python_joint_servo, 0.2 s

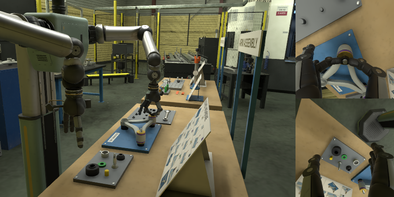R joints 116 74 -131 127 -73 -4 5, 374 -371 148, -1 0 -100, -71 71 1, 126, tips 0 -75 145, 23 74 147, 0 74 147, -23 74 147. L joints 97 31 -124 100 -57 1 -48, 511 179 78, 0 -2 -100, 90 -43 1, 14, tips 0 17 129, 23 -82 144, 0 -14 130, -23 -78 145. Torso joints 856. Base. Camera 857 -1073 499, -28 93 -24, 96 29 3
right.servo_j([2.023, 1.293, -2.294, 2.221, -1.270, -0.070, 0.088])
right.gripper.move(0.126)
right.move_thumb(0.000, -0.075, 0.145)
right.move_index(0.023, 0.074, 0.147)
right.move_middle(0.000, 0.074, 0.147)
right.move_ring(-0.023, 0.074, 0.147)
left.servo_j([1.697, 0.549, -2.172, 1.744, -1.001, 0.023, -0.845])
left.gripper.move(0.014)
left.move_thumb(0.000, 0.017, 0.129)
left.move_index(0.023, -0.082, 0.144)
left.move_middle(0.000, -0.014, 0.130)
left.move_ring(-0.023, -0.078, 0.145)
torso.move(0.856)
base.move(0.000, 0.000, 0.000)

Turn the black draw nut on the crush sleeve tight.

right.servo_j([2.026, 1.292, -2.292, 2.222, -1.274, -0.067, 0.090])
left.servo_j([1.730, 0.536, -2.220, 1.755, -0.963, 0.033, -1.286])
left.gripper.move(0.000)
left.move_thumb(0.000, 0.012, 0.126)
left.move_index(0.023, -0.081, 0.144)
left.move_middle(0.000, -0.004, 0.125)
torso.move(0.855)
